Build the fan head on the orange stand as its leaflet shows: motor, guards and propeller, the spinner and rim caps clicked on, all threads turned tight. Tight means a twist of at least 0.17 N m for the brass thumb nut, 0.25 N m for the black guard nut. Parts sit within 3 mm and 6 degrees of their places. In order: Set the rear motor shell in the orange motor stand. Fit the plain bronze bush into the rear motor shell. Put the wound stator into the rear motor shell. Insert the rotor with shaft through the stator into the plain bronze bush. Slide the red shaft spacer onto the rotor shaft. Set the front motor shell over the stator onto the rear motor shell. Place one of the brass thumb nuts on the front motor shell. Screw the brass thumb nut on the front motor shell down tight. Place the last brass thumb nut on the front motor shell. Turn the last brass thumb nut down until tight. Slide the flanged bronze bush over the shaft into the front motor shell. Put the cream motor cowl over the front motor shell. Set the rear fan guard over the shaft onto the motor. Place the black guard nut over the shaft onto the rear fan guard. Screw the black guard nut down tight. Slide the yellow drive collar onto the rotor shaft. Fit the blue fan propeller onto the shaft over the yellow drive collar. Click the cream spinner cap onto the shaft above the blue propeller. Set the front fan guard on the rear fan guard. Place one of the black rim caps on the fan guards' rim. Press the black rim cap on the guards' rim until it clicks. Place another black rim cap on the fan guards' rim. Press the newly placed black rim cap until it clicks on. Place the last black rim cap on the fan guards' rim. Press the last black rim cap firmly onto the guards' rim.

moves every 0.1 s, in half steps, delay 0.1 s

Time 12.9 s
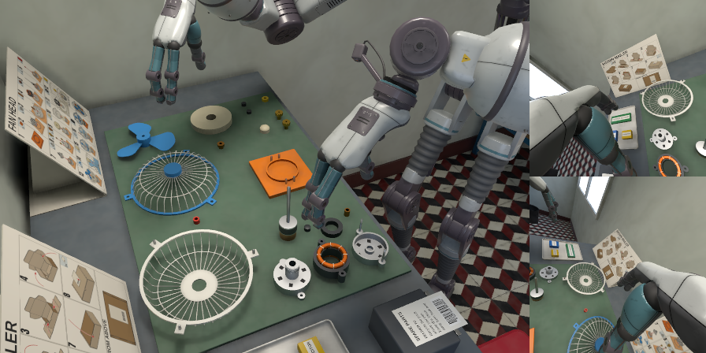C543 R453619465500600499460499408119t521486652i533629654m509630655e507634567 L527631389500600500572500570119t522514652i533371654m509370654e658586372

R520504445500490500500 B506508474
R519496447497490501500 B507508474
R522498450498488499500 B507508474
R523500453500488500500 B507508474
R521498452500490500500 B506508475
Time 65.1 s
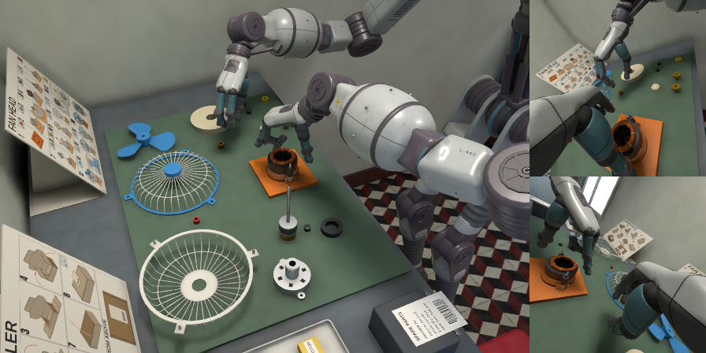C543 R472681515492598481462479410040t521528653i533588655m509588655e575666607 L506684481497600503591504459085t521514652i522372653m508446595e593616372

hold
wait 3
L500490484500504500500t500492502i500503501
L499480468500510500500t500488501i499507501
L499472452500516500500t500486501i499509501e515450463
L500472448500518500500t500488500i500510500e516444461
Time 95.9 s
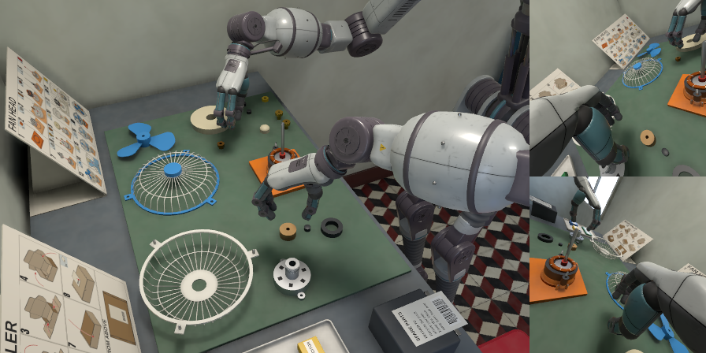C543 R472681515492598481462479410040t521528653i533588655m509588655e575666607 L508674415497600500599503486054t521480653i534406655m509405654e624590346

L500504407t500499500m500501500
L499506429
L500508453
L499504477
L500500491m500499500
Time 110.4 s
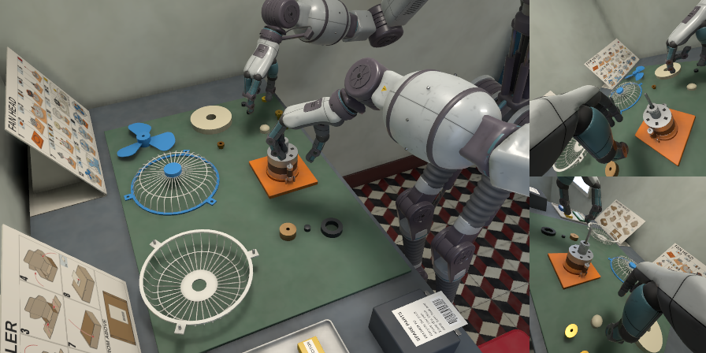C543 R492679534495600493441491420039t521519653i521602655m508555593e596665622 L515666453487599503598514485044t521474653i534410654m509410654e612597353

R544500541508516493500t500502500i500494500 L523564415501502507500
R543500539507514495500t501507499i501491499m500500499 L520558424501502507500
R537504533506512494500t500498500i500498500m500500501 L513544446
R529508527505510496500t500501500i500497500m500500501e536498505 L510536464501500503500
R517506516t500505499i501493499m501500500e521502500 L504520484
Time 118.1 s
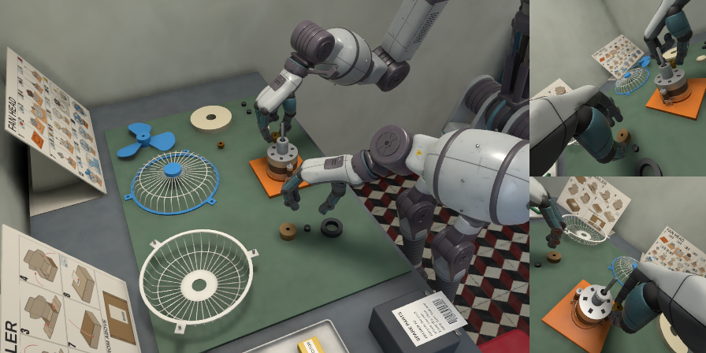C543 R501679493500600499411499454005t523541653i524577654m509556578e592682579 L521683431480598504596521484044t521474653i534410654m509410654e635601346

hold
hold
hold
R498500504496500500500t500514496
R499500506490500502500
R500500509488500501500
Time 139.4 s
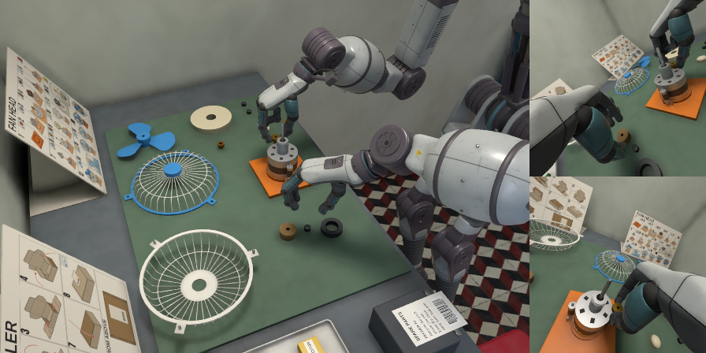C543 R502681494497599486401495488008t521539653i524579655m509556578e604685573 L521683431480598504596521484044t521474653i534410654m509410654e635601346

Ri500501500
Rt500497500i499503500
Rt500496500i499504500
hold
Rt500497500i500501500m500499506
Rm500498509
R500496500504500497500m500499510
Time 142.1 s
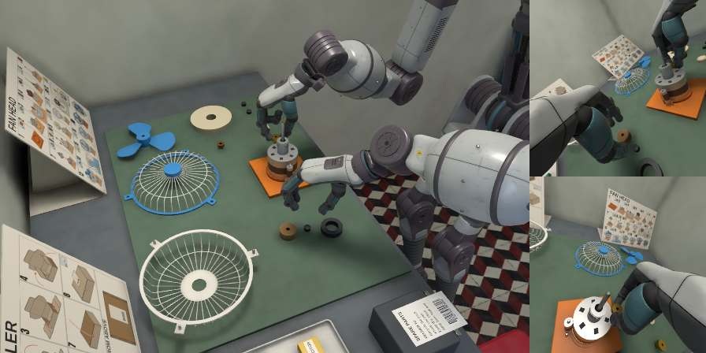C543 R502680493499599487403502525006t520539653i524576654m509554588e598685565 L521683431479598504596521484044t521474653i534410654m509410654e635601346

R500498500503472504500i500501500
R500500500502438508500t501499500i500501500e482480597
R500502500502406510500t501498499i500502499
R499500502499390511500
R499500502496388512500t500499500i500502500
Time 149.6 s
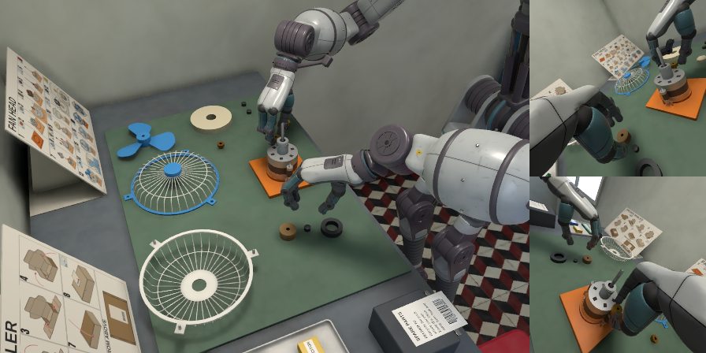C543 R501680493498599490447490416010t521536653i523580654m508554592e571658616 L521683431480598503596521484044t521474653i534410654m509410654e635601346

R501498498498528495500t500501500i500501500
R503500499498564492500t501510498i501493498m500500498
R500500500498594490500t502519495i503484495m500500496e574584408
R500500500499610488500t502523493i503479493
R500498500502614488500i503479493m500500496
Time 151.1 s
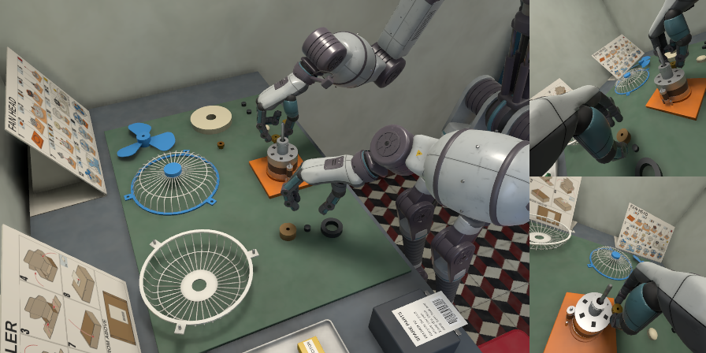C543 R502680493499599490401498489009t520537653i524579654m509554589e588679587 L521683431480598504596521484044t521474653i534410654m509410654e635601346

R500498500496386512500t500498500m500500501
R500498500495394509500t501500501i499503501m500500504
R499498502495428504500t502503501i500499501
R496498503495468502500i500495501
R500500500496502498500t501504500i500496500
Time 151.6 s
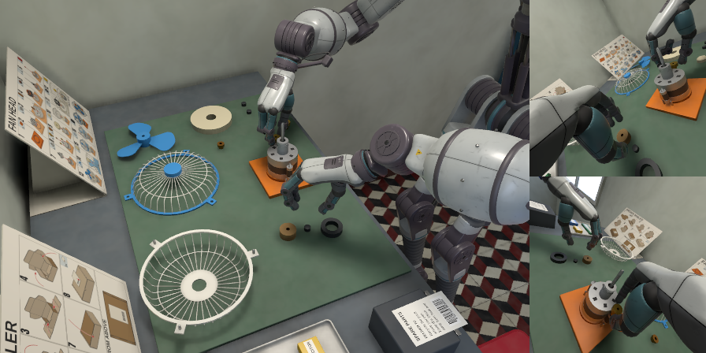C543 R501680493498599490446491416012t520535653i523582655m509554592e570658616 L521683431480598503596521484044t521474653i534410654m509410654e635601346

R500498500497528496500t500499500i500495500
R501498498498564492500t500504499i500496499
R500500500499594488500t502513496i502488496m500500497
R500500500499610488500t502522493i503480493m500499496
R500498500501614489500t503522493i504479492
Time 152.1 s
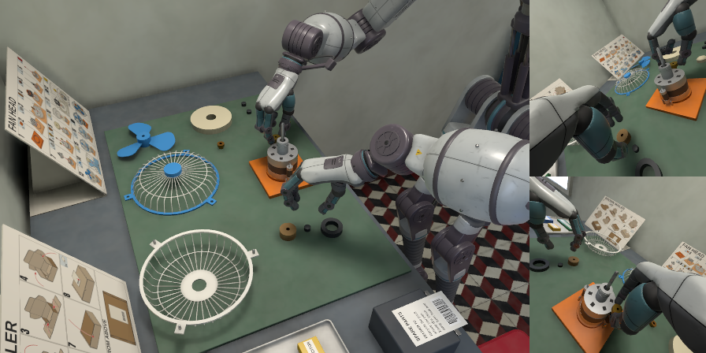C543 R501680493500599487420493441007t521538653i524577655m509554592e579667608 L521683431480598504596521484044t521474653i534410654m509410654e635601346

R500498500503614490500m500500496
R500496500504608488500t503516495i502485495m500500497
R502496501504574493500t502506499i500495499m500500501
Rt501500500i499501500
R501498503504496500500t501499500
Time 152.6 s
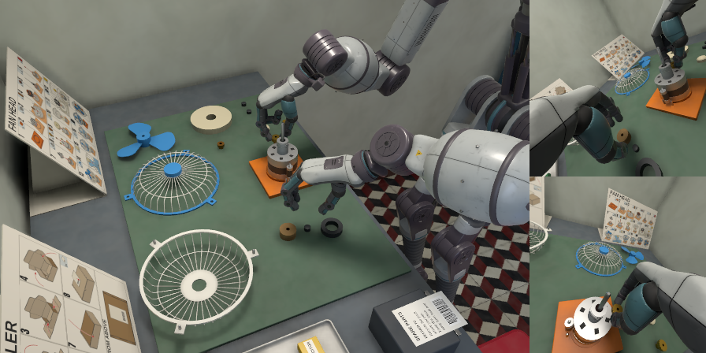C543 R502680493499599486403503525005t519539652i524576654m509554587e591683573 L521683431480598504596521484044t521474653i534410654m509410654e635601346

R501498503503472504500i500501500
R499500502502438508500t501499500i500501500
R500500500501408512500t500498500i499502500e470454641
R500500500501390512500
R499498502498386512500t500498499
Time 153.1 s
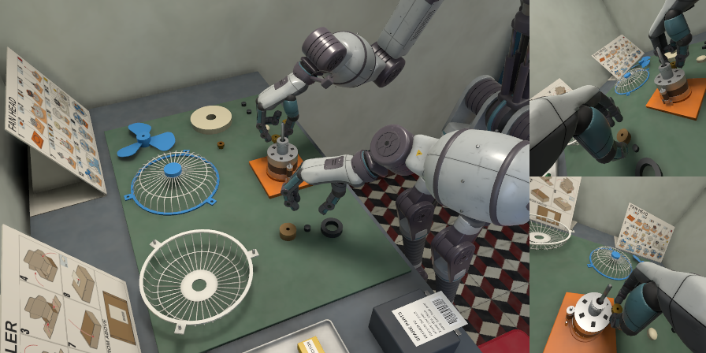C543 R502680493499599489401498489009t521537653i524579654m509553589e587679588 L521683431480598504596521484044t521474653i534410654m509410654e635601346

R499498502496386512500t500499500i500501500m500500501
R499498502495394509500t501501501i500500501m500501504
R499498502494428506500t501503501i500497501m500501503
R499498502495468502500t501504500i500496500
R501500498496502498500i500497500
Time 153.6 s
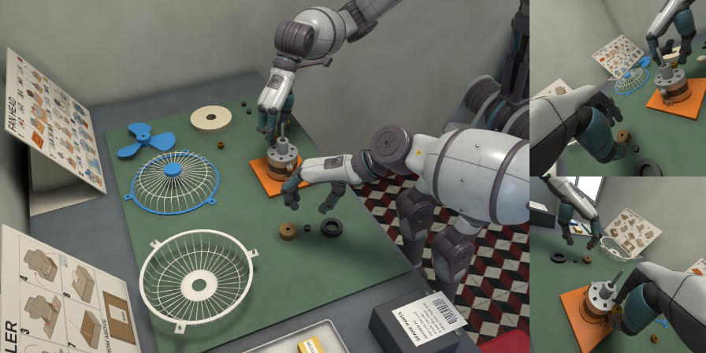C543 R501680493498599490446490416010t521536653i523580655m509554592e570657617 L521683431480598503596521484044t521474653i534410654m509410654e635601346

R500498500498528495500t501506499i501493498m500500499
R501500498498562492500t502515496i503485495m500500496e553560447
R500500500498594490500t503523492i504477491
R502498501499610488500m500500496
R500498500502614488500t503523492m500500496
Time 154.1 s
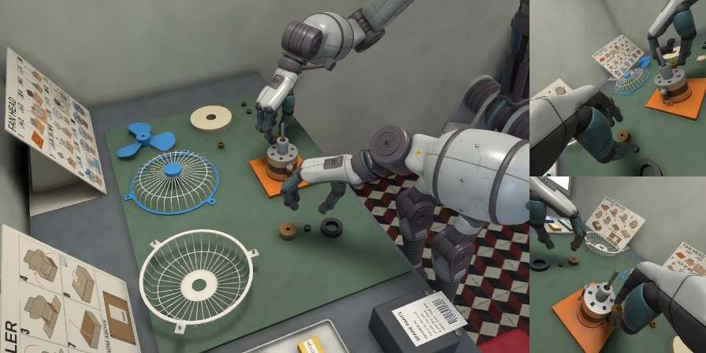C543 R501680493500599487420492440006t521539653i524576655m509554589e579667609 L521683431480598504596521484044t521474653i534410654m509410654e635601346

R500496500502616488500t503522493i504478492m500500496
R501496498503608490500m500500496
R503496499504570493500
R501496498505530498500m500500496
hold
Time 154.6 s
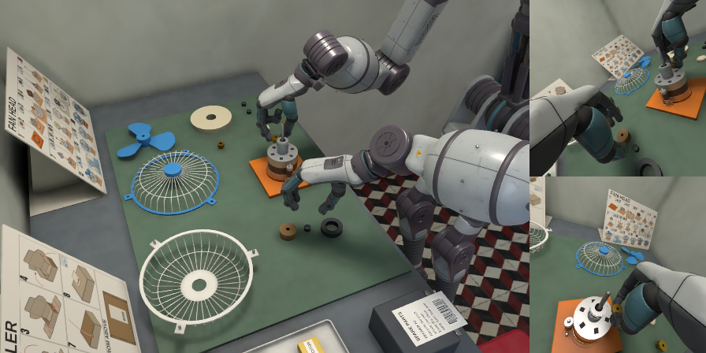C543 R502680493499599486403502524005t520539653i525575654m509555584e591683574 L521683431480598504596521484044t521474653i534410654m509410654e635601346

Rt505523493m500500496
hold
Rm500501498
R500496500i502480493
R500494500
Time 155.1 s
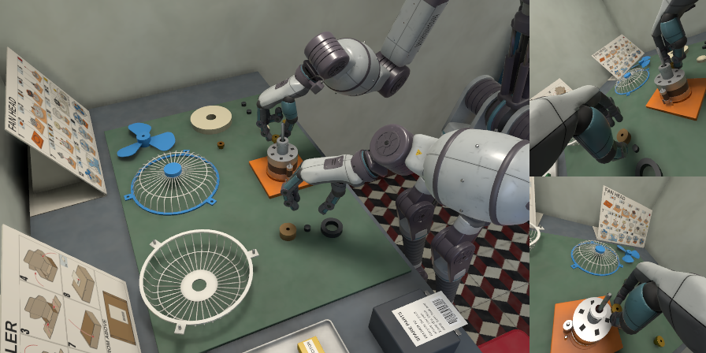C543 R502680494498599488404501527006t521539653i525575654m509555579e591683572 L521683431480598504596521484044t521474653i534410654m509410654e635601346

Rt505522493i502481493
hold
Rt504520493i503482494
Ri503483494
Rt501510497i501491497
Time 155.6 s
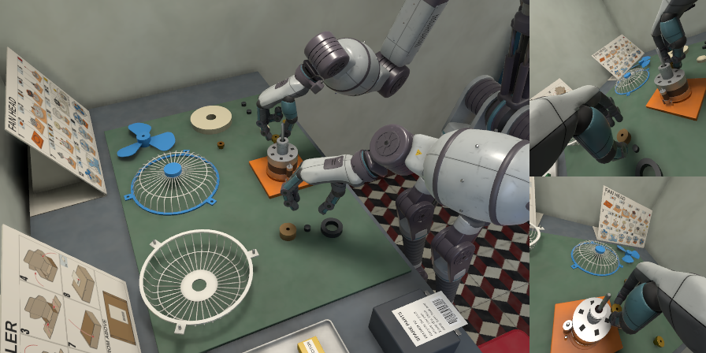C543 R502680494498599489404501527006t522539653i524575654m509556579e590683572 L521683431480598504596521484044t521474653i534410654m509410654e635601346

R500496500499504497500t499500500i499500500
R500496500498498499500
R501496498499484502500t500499500i500501500
R502500501502454505500e489482571
R500502500502420508500t501499500i500501500
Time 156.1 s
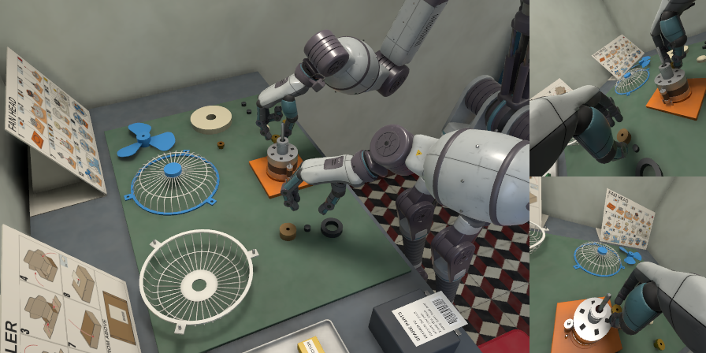C543 R502679493498599488402501520009t521537653i523578655m509556579e590682573 L521683431480598504596521484044t521474653i534410654m509410654e635601346

R501502503499398511500t501496500i500504500
R501502503497390510500e455426662
R501500503496388512500t500497500m500499502
R500498500496386512500m500499507
R499500502496408507500t499505500i500497500m500499514
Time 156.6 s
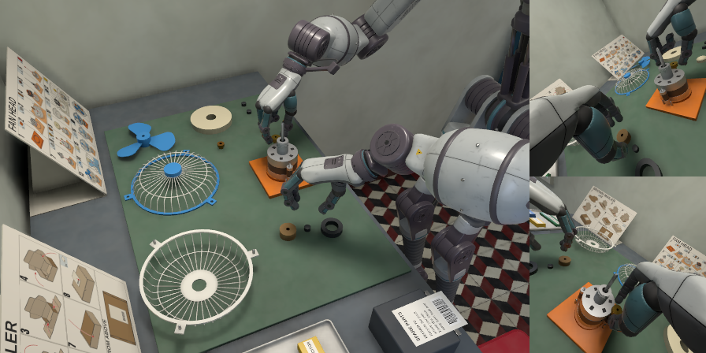C543 R502680493498599490424492435015t522533653i523582655m509555580e578667607 L521682431479598504596521484044t521474653i534410654m509410654e635601346

R496498503495448504500t499506500i500496500
R499500502496488500500i500496500
R502502501496514495500t499500500i500496500
R501502498498544492500t500506498i500495499e539546464
R500502500498580490500t502515496i502487496m500500496
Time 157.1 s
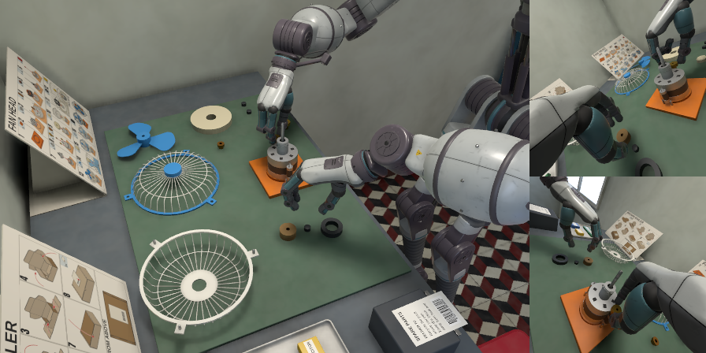C543 R501679493499599488443490419009t521537654i523578655m509554593e570657618 L521683431480598504596521484044t521474653i534410654m509410654e635601346

R500502500499604488500t503523493i504480493
R500498500501614489500t503522493i503480492m500500496
R500498500504614488500t503522493i503479493m500500496
R500498500504614488500t504522493m500500496
R500498500503592490500t502511497i502489497m500500499
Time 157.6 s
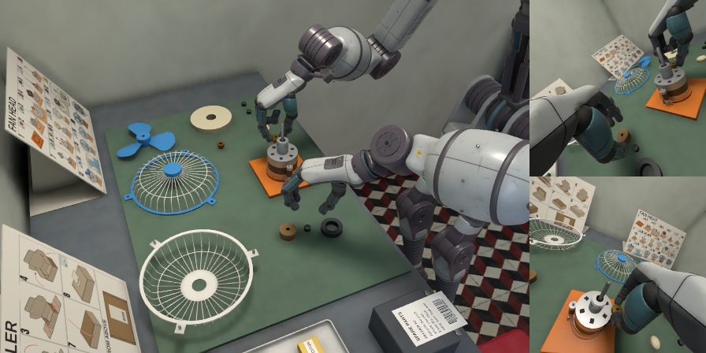C543 R501680493500599486400499496005t520540653i524575654m509555587e587677591 L521683431480598504596521484044t521474653i534410654m509410654e635601346

R503498499505554496500t500501500i501500500m500500502
R502498501504514500500t501500500i500501500
R502498501504484502500t501499500i500501500m500500502
R499500502503454506500e484482573
R499502502502420508500t501499500i500500499
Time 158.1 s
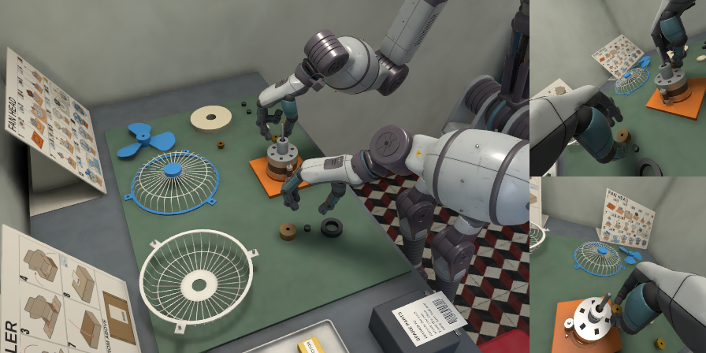C543 R502680493499599488402501520008t519538653i524578655m509554588e590682574 L521683431480598504596521484044t521474653i534410654m509410654e635601346

R499502502501398512500t501497499i500502499
R500498500498388512500t500497499i499503499
R500498500498386512500i500502500
R500498500497386510500t500498500m500500501
R499498502496410507500t501502501i499500501m500500504
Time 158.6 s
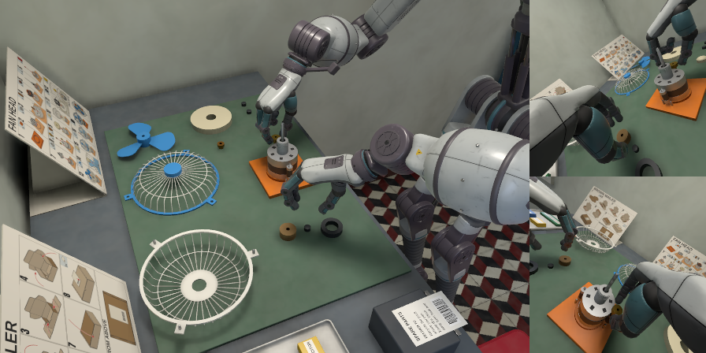C543 R502680493498600491425492435013t520534652i524581654m509554589e578667607 L521682431479598504596521484044t521474653i534410654m509410654e635601346

R496498503494448503500t501503501i499499501
R500500500494486499500i499498501
R502500501497514496500t501499500i501495500
R503498499498546495500t500501500i500498500
R501500498498580490500t501508498i501493498m500500499
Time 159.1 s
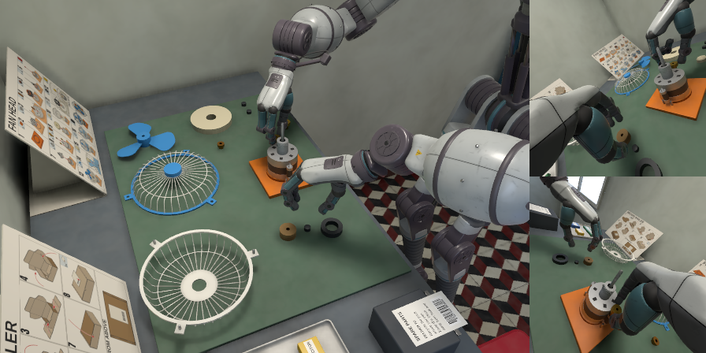C543 R501680493499599488443490419010t521536653i523578655m509554592e570657618 L521683431480598504596521484044t521474653i534410654m509410654e635601346

R500500500499604488500t501517496i502485495m500500496
R500500500501612489500t503523493i504478492
R500498500501614489500m500500496
R500496500502614488500t503521493i503479492m500500496
R500496500503594490500t502511497i501489497m500500499
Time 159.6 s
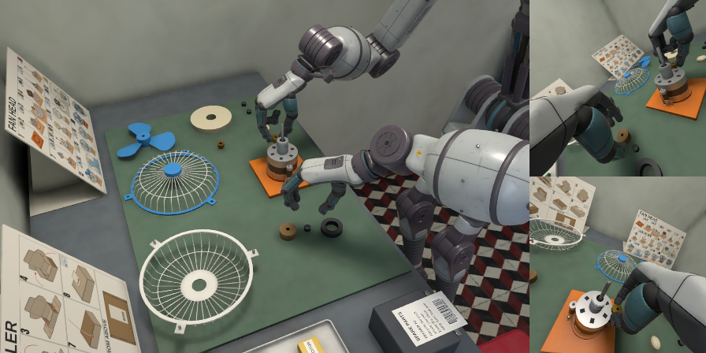C543 R502680493500599486400499496005t520540652i525576654m509555588e586677592 L521683431480598504596521484044t521474653i534410654m509410654e635601346

R500496500505554496500t501500500i499500500m500500502
R502498501504512500500t501499500i500501500
R501498503505484503500i500501500
R499500502503454506500t500499500
R498500499502422508500t500499500i500501500e475462618
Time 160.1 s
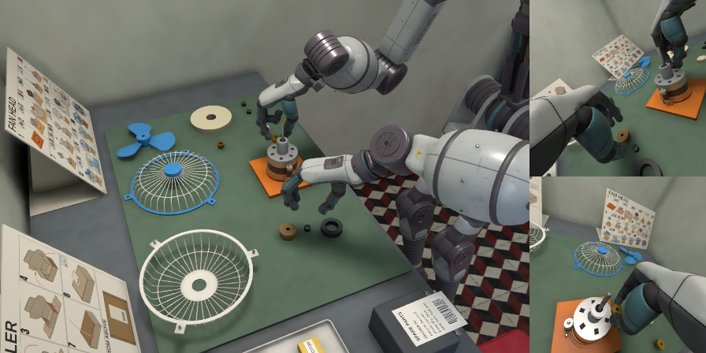C543 R502680493499599488402501520008t520538653i524578655m509555589e589682575 L521683431480598504596521484044t521474653i534410654m509410654e635601346

R500500500501398512500t500497500i500502500
R501498503498388512500
R501500503497386510500
R500498500497386510500i500501500m500500501
R497498501495410509500t501503500i500498500m499500504
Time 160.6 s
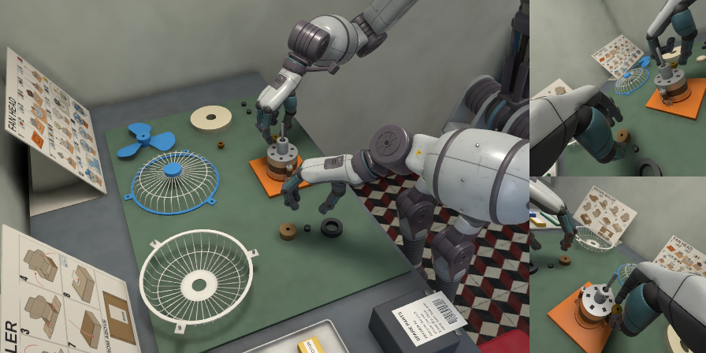C543 R502680493499600491424493435012t520535653i524580655m509555589e577666608 L521683431480598503596521484044t521474653i534410654m509410654e635601346

R497498501494448503500t501504500i500496500
R500500500494486499500
R500498500497514496500t501500500i499500500m500500501
R501498498498546495500t501508498i501493498m500500498
R501500498498580490500t502516495i503485495m501499496
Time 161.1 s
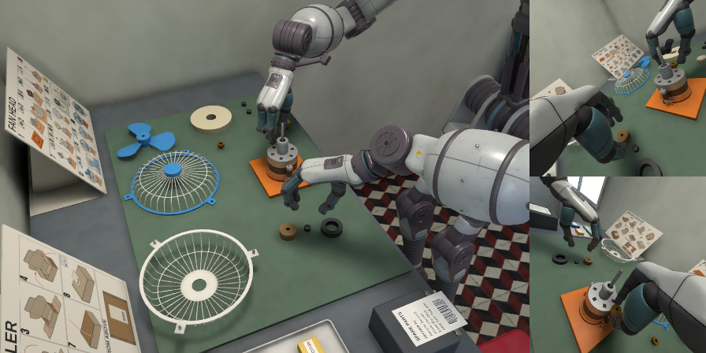C543 R501680493499599489442490419009t521536653i523578655m508555593e569655619 L521683431480598504596521484044t521474653i534410654m509410654e635601346

R501502498499602488500t502523493i503479492e574598392
R500500500499612488500i503480493m500500496
R500498500502614488500t504521494i503480493m500500496
R500498500504616488500m500500496
R500498500505592491500t503510497i501490497m500500499e515540361
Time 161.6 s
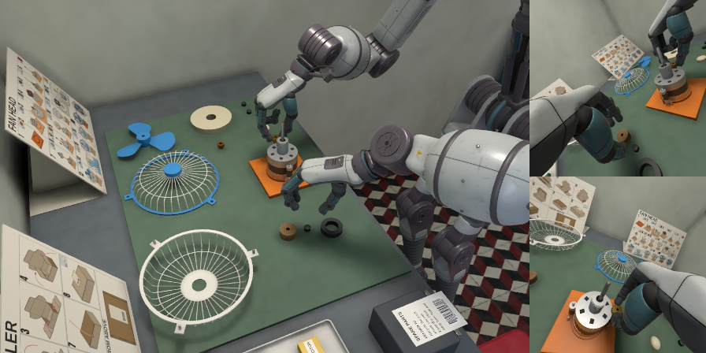C543 R501680493500599486400499495005t518539652i524575654m509554587e586676592 L521683431479598504596521484044t521474653i534410654m509410654e635601346

R503498499505552496500t500500499i500501500m500500503
R502500501504512500500t501499500m500500503
R502500501504486502500t500499500i500501500
R501500503502454505500t500499500
R500500500502420510500t500499500i499500500e477462619
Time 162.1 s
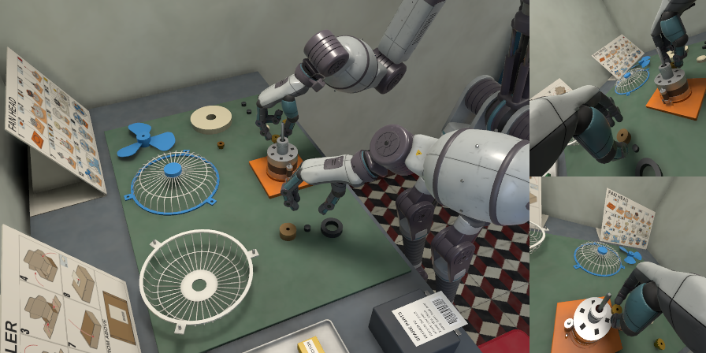C543 R502680493499599488402501520008t519538652i524578654m509554588e588682576 L521683431480598504596521484044t521474653i534410654m509410654e635601346

R500500500501398512500t500498500i500501499
R499500502501388512500i500501499
R499498502498388512500
R500498500496390512500t501499500i500501500m500500502
R500498500494410506500t503501501i499502501m500500505
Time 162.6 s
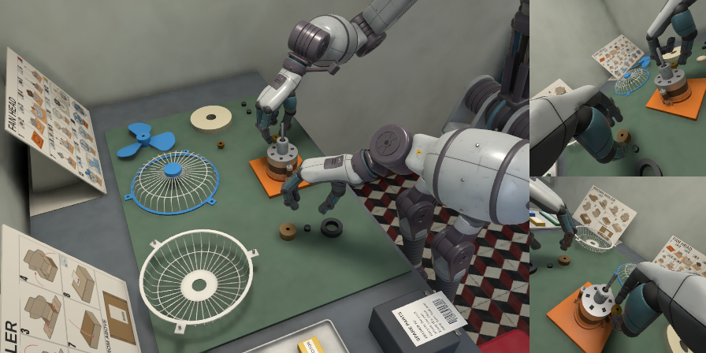C543 R502680493498600490424492436010t519536652i524579653m509554588e577666608 L521682431479598504596521484044t521474653i534410654m509410654e635601346

R496496503495446502500t503503501i500500501
R499498502496482500500
R500500500496512498500t501500500i500497501
R501500498497542494500t500499500i500497501
R501500498498576490500i500496500
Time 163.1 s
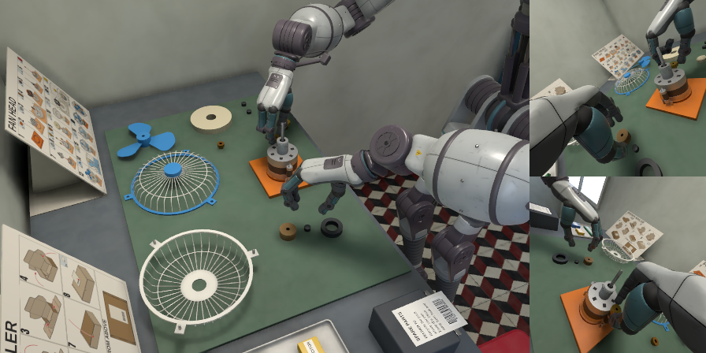C543 R501680493499599488443490418010t521536653i523579655m509554593e568655619 L521683431480598504596521484044t521474653i534410654m509410654e635601346

R501500498499602488500t501506499i501496499m500500499e572596395
R500498500501612489500t501515496i502488495m500500496
R501498498501614489500t502523493i503480493
R500498500504616488500t503522493i503480493m500500496
R500496500503596490500t503522493m500500496
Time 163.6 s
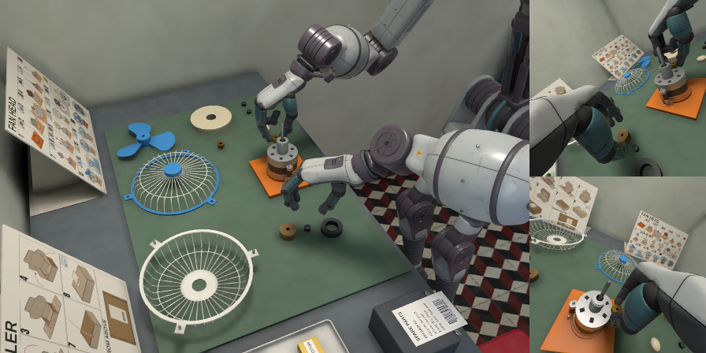C543 R501680493500599486400499493005t520539653i524576654m509554590e585676594 L521683431480598504596521484044t521474653i534410654m509410654e635601346

R501496498505552496500m500500496
R502496501504518500500t504522493m500500496
Rm500500496
R502498501
R500498500t502512497i502489497m500500499
